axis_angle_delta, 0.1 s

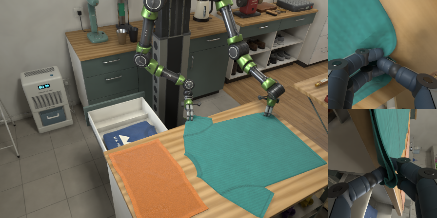R 390 -125 802, 86 -40 -31, 29 -13 95, 0, tips 0 0 138, 12 8 145, -12 8 144. L 572 347 816, 0 0 -100, -65 76 0, 0, tips 0 1 139, 12 -7 144, -12 -1 142. Base. Camera 1454 -877 1901, -69 37 -62, 45 89 2

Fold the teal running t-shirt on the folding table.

right position: -0.1 0.0 0.2; thumb: 0.0 1.6 -0.9; index: 0.0 -2.0 -1.0; middle: 0.0 -1.9 -1.0
left position: -0.2 0.0 0.6; rotation: -0.61 -0.79 0.00 0.7; thumb: 0.0 -1.8 -1.1; index: 0.0 2.0 -1.0; middle: 0.0 1.4 -0.8
base: 0.0 0.0 0.0
